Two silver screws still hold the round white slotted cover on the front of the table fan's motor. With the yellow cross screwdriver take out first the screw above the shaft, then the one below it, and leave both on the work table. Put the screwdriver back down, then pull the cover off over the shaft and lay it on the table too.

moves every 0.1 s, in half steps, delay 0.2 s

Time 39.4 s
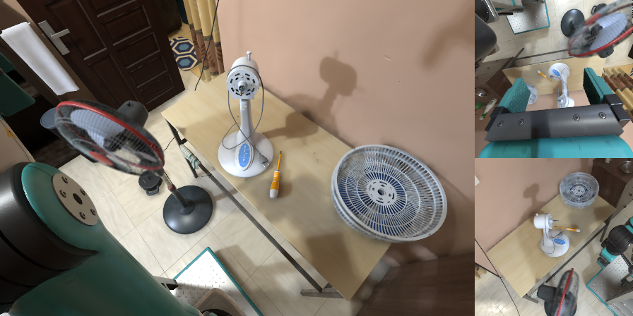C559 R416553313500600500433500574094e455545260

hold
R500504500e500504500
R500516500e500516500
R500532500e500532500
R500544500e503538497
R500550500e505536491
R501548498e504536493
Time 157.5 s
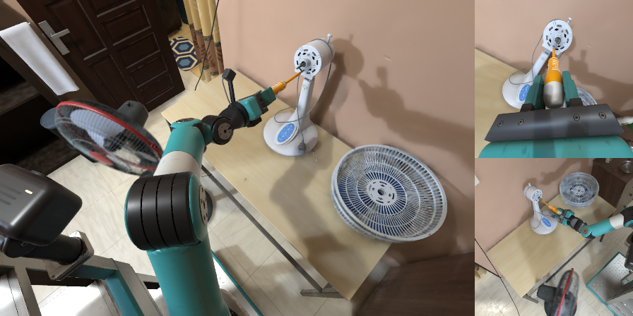C559 R516617371569515571560433456030e474574274

hold
R501500503
R504502506496498494500
R504502506466492465500
R503500503434486435500
R502500501419484421500
R502500501417482416500
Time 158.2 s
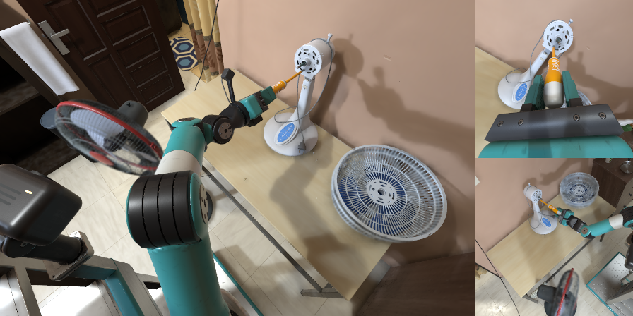C559 R517617372569514571542412477030e475574275

R502500501417482416500
R502500501417482416500
R502500501418482419500
R501500503417482416500
R499500502415482416500
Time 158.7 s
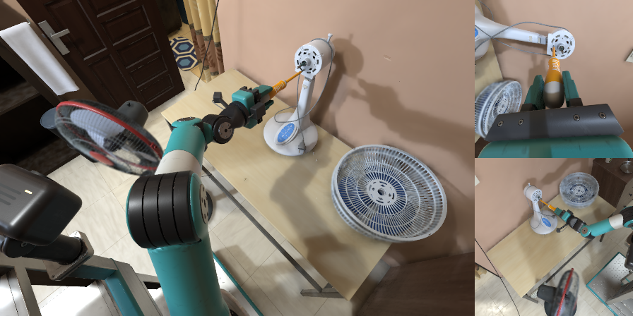C559 R517617372569514571472415544030e475574274

R499500502419484417500
R500500500417482416500
R502500501417482416500
R502500501417482416500
R501500503417482416500
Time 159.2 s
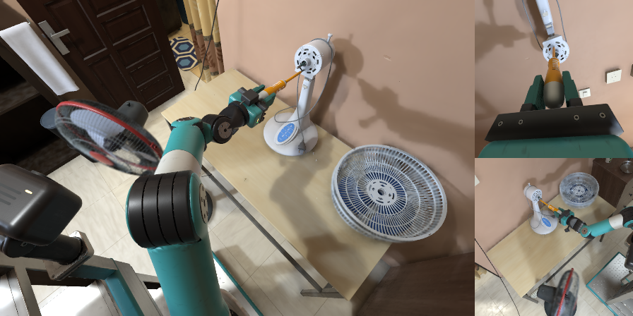C559 R517617372569515571427508568030e475574274

R501500503417482416500
R501500503419482417500
R500500500419482417500
R500500500419482417500
R502500501419482417500
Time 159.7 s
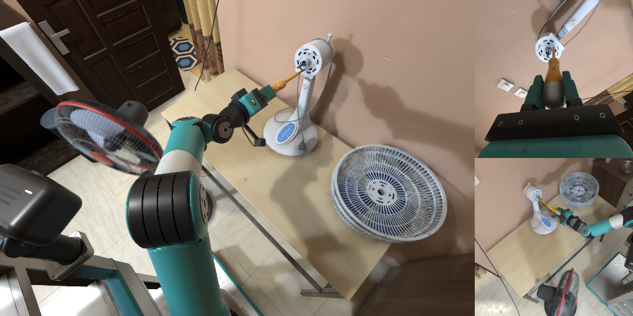C559 R517617372569515571465593515030e475574274

R501500503419482417500
R501502503417482416500
R502502501417482416500
R502502501417482416500
R502500501417482416500
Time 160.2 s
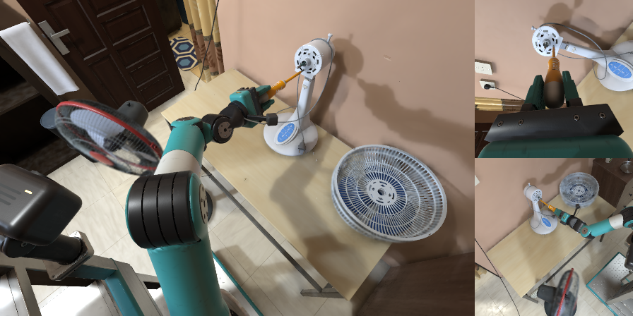C559 R517617372569515571542572445030e474574274

R502500501417482416500
R500500500423484423500
R499500497453490452500
R497498497487496487500
R497498497531506532500
